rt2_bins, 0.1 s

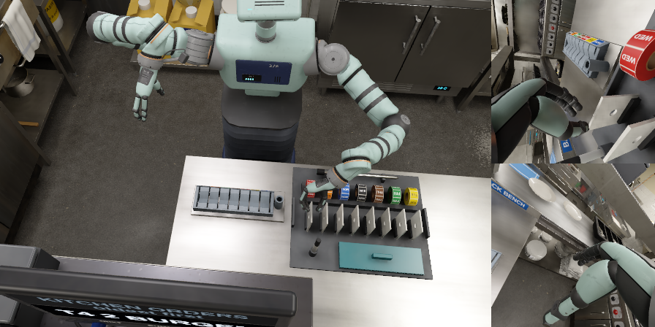R 396 -300 363, 0 0 -100, 92 -39 0, 81, tips 13 -10 103, 18 89 104, 3 90 105. L 564 179 122, 52 -1 -85, 1 100 0, 17, tips 13 -24 105, 20 -54 105, 5 -54 105. Base. Camera 1071 10 1249, -50 -4 -87, -8 100 0

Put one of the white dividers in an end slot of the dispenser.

0 128 128 128 128 128 128 0 128 128 128 128 128 128 128 128 128 128 128 121 128 128 128 205 128 126 128 128 129 128 128 129 128 128 128 128
